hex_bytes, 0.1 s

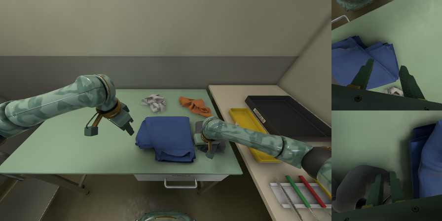R 191 566 284, -1 99 10, -100 0 -6, 14. L -163 372 268, 9 99 13, -82 -1 58, 51. Base. Head 0 45. Camera 1380, 0 71 71, 100 0 0

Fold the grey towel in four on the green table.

7FB800801800800800E45800800800800800800894800800800800800
